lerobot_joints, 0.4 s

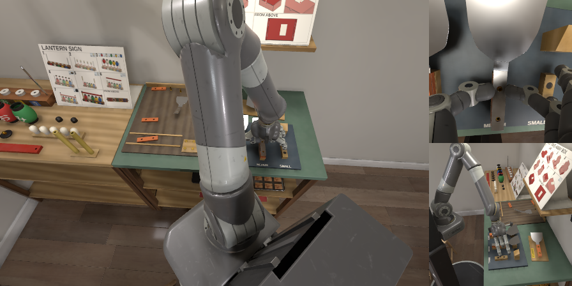R joints 14 27 -52 137 47 24 16, 242 -376 49, 4 -22 -97, -68 -73 13, 14, tips 0 -21 158, 30 95 177, 0 17 160, -30 94 176. Torso joints 733. Base. Head -40 56. Camera -5 111 771, 43 -36 -83, -64 -77 0
{"j1.pos": 13.6, "j2.pos": 26.7, "j3.pos": -52.3, "j4.pos": 137.1, "j5.pos": 47.2, "j6.pos": 24.3, "j7.pos": 16.1, "grip.pos": 9, "thumb_x.pos": 0.0, "thumb_y.pos": -20.7, "thumb_z.pos": 158.0, "index_x.pos": 30.3, "index_y.pos": 94.7, "index_z.pos": 176.5, "middle_x.pos": 0.0, "middle_y.pos": 16.7, "middle_z.pos": 160.2, "ring_x.pos": -30.3, "ring_y.pos": 94.1, "ring_z.pos": 176.1, "t1.pos": 733.4, "forward.pos": 0.0, "left.pos": 0.0, "turn_left.pos": 0.0, "pan.pos": -39.6, "tilt.pos": 55.8}

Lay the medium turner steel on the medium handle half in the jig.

{"j1.pos": 14.4, "j2.pos": 26.8, "j3.pos": -51.5, "j4.pos": 137.2, "j5.pos": 48.0, "j6.pos": 23.8, "j7.pos": 15.4, "grip.pos": 0, "thumb_x.pos": 0.0, "thumb_y.pos": -12.7, "thumb_z.pos": 153.3, "index_x.pos": 30.3, "index_y.pos": 94.4, "index_z.pos": 176.7, "middle_x.pos": 0.0, "middle_y.pos": 4.5, "middle_z.pos": 153.1, "ring_x.pos": -30.3, "ring_y.pos": 94.2, "ring_z.pos": 176.0, "t1.pos": 733.4, "forward.pos": 0.0, "left.pos": 0.0, "turn_left.pos": 0.0, "pan.pos": -39.5, "tilt.pos": 55.8}
